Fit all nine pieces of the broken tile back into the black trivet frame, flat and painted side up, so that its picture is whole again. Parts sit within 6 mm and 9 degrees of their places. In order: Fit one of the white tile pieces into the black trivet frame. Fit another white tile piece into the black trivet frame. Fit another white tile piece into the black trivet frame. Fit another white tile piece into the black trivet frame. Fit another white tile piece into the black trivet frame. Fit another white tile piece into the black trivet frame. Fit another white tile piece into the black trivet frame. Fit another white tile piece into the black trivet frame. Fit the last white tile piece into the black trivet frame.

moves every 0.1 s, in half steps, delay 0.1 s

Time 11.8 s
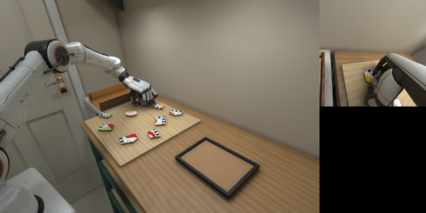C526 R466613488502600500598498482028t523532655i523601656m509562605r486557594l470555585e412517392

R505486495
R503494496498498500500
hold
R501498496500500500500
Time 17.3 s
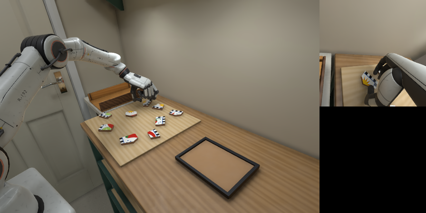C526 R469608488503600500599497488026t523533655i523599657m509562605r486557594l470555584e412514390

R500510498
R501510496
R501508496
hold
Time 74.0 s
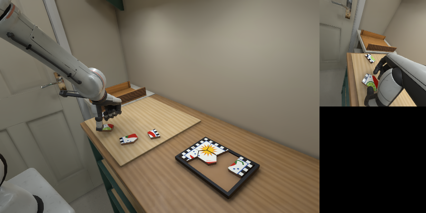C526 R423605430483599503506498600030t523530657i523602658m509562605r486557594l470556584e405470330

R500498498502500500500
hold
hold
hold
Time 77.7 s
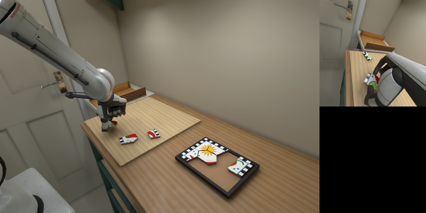C526 R433603424483598504500496600026t524533655i524598657m509563590r486559581l469559573e406470329

R602492423496480499500r500502499
R602494421496478499500
R600496421498478500500
R600498423498478500500
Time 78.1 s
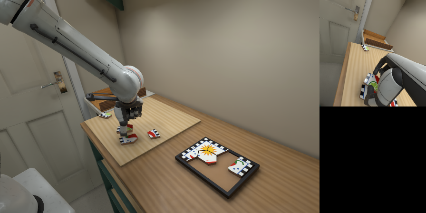C526 R454601408483598502484495599027t524533655i524598657m509564589r486561580l469559572e413471328

R600498423496478501500
R602500423496478501500
R602500423496480499500
R602500421496478499500
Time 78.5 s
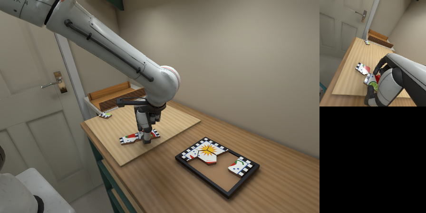C526 R478601390482598499467495594027t524533655i524598657m509564589r486561580l469559572e431476329

R600500421496478499500
R602502421496478499500
R600502423496478499500
R598502423498478500500
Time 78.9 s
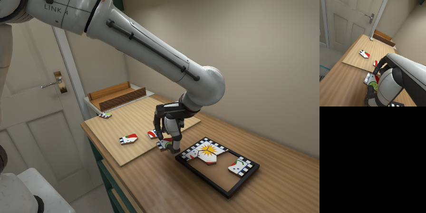C526 R497601375483598496454496589027t524533655i524598657m509564589r486561580l469559572e443482328

R600502423498478500500
R597504425498480500500
R591506430496482499500
R577510438496482499500
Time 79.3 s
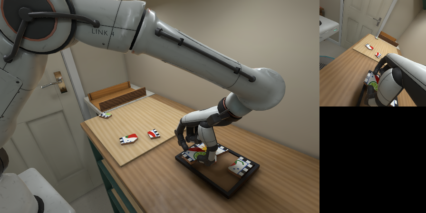C526 R521601357483598493440495580027t524533655i524598657m509564589r486561580l469559572e462498324

R557516455498486498500
R537520469498492498500
R518514484
R505506495498498498500
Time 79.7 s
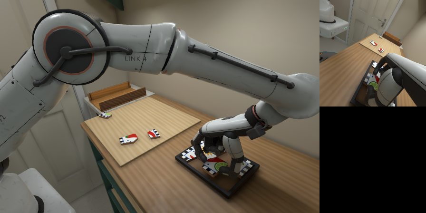C526 R530605350484598492435496576027t524533655i524598657m509564589r486561580l469559572e469506323

hold
hold
hold
hold
hold
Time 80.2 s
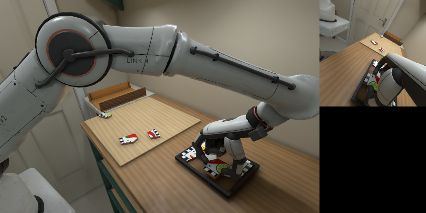C526 R530605350485598491435497576027t524533655i524598657m509564589r486561580l469559572e470507323

R496496501
hold
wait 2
R496500499500498502500
R496504501501498504500
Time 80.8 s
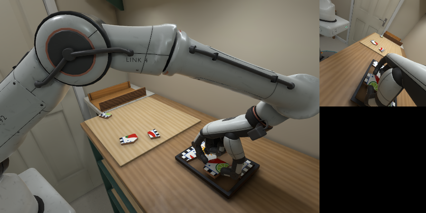C526 R530605350485598491435497576027t524533655i524598657m509564589r486561580l469559572e470507323

R495508503
R496508501502500502500
R496508501
R498510500
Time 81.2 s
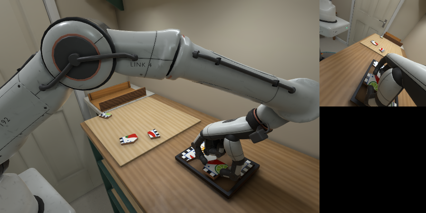C526 R530607351482598492434494575027t524533655i524598657m509564589r486561580l469559572e471510323

R498510500
R498506500
R498504500
R498502500
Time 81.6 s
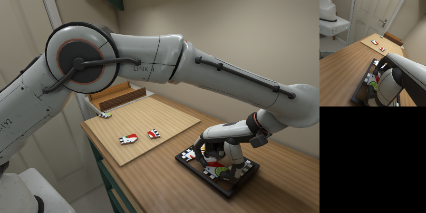C526 R530609351482598492434494575027t524533655i524598657m509564589r486561580l469559572e472511323

hold
hold
Ri501496498
R498496500t500502499i500498499
R498494500t500499500i500501500
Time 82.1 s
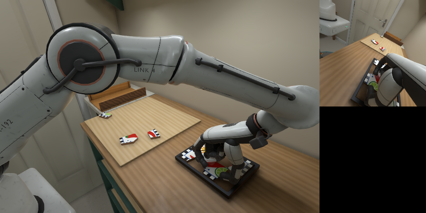C526 R530610351482598492434494575027t524533655i524598657m509564589r486561580l469559572e472511323

R496492499t500498500i500501500
R496482501t500497500i500502500
R489470505t499497502i499504502m500498506r500497504l501498504
R462460523501506496500t499499501i499503501m500497510r500496505l500498505
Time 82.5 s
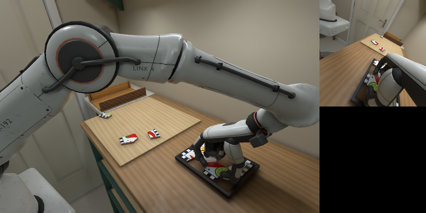C526 R530608351482598492434494575030t524531655i524600657m509564589r486561580l469559572e471509323

R431458543501512494500m500498511r500498508l501498508
R409466560503516494500t500501500m500500509r500499505l501499506
R398482567503518494500m500501506r500500503l500500504
R396494568505518495500r500500503l500500502
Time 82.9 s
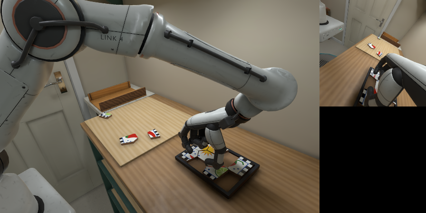C526 R515601361485599494441496581030t523530656i523603658m509561603r486557588l470556581e455491325

R394494568505520493500m500500502r500500503l500500502
R396494566505520493500r500500503l501500502
R396496568505518495500r500500503
R393498570505518495500l501499501
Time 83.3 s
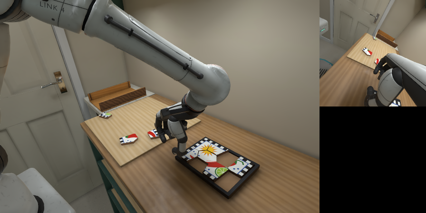C526 R493600376490600498453498588030t523530656i523603658m509562605r486557592l469556583e435478326

R393500570505520493500
R396500568507520493500
R398504567507518493500
R407508560505516493500
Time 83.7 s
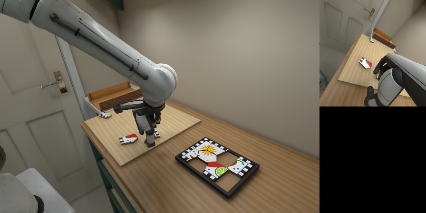C526 R473600390495600500464498593030t523531656i523603658m509562605r486557593l470555584e421472326

R418512551505514495500
R442522538505510497500
R466530524504506499500
R484522510
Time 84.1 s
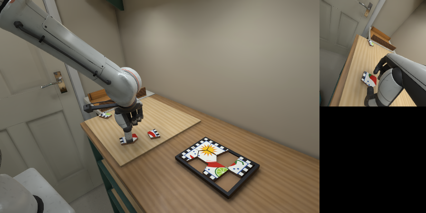C526 R456604401500600501474499597030t523531656i523603658m509562605r486557593l470555584e410469324

hold
R500500500502500500500
hold
hold
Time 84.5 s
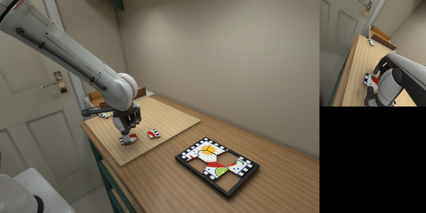C526 R454607402500600503475497597030t523531656i523603658m509562605r486557593l470555584e411470325

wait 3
R500500498
hold
hold
R500498498
hold
hold
R502504502
R501510504500502500500
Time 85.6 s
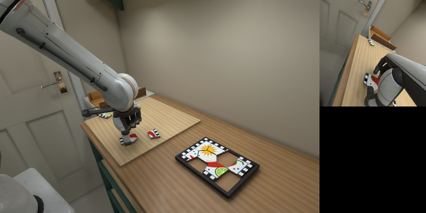C526 R455607402500600503476497597030t523531656i523603658m509562605r486557593l470555584e411470326

R500516502
R500518498
R500512498
R500506498
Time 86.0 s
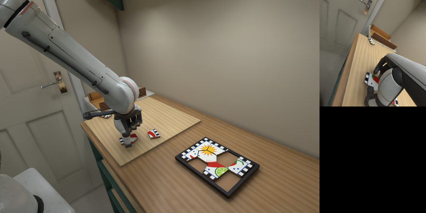C526 R455610403499600503476497597030t523531656i523603658m509562605r486557593l470555584e413470327

hold
hold
hold
Rt501505498i501495498
hold
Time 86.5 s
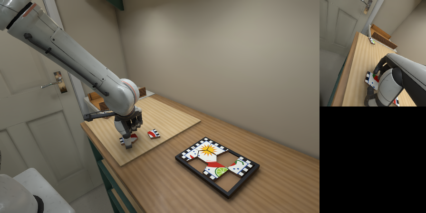C526 R455611403500600503476497597030t523531656i523602658m509562605r486557593l470555584e414471328

Ri501496499
Rt499497501i499500500
Rt499499501i500498499m500500499r500500499
Rt500501501i501496499m500500496r500500496l500501497
Rt501505498i501494499m500499495l501500496
Rt501506498m500500495r500500496l501501496
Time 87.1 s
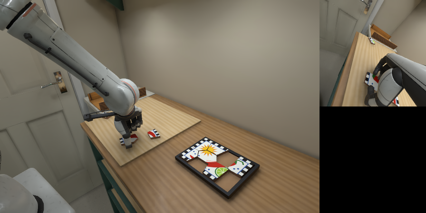C526 R455611403500600503476497597025t523533656i524597656m509561602r486557590l470556582e414471327

Rm500500495r500500496l501501496
Rm500500496r500500496
Ri500494498m500500496r499501496l500501497
R500494500m500500496r499501496l500501497
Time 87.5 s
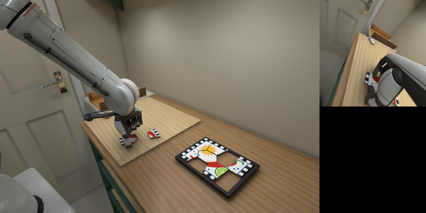C526 R455611403500600503476497597025t523533655i524597656m509561596r486557585l470557577e414471327

R502480498500502500500i501494498m500500496r500501496l500501497
R525468497500516500500m500501496r500501497l500501497
R560460492500538500500
R587464488500556500500m500502498r499502498l500501498
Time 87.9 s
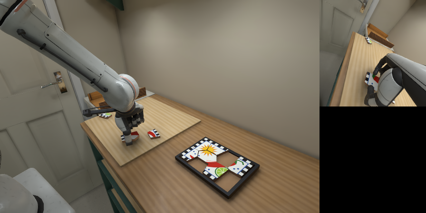C526 R459606403500600503485497599025t524533655i524597656m509562591r486558581l469559574e411470325

R601474484500566500500
R603486482500570498500
R600490482501570496500m500501499r500502499
R587492482501564496500
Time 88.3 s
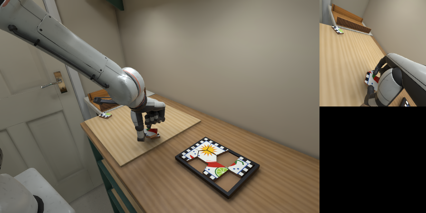C526 R480602399500600503533497594026t524533655i524597656m509564590r486560580l469559572e410469323

R569494483499552496500
R557496484499544496500
R548496487499538496500
R538496489498532498500
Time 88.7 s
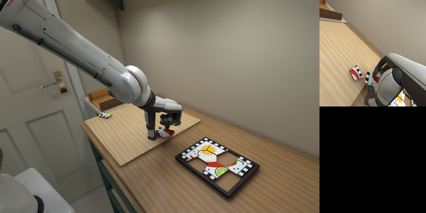C526 R495601396501600503566497575026t524533655i524597656m509564589r486561579l469559572e411469323

R529496492498524498500
R523498491498518498500
R521498493499516496500
R517498494498514498500
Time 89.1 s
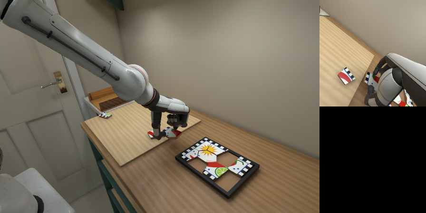C526 R501601394501600502578498563026t524533655i524597656m509564589r486561579l469559572e412470324

R513500494500514498500
R511500491500512500500
R511500491498512500500
R515498492498514500500
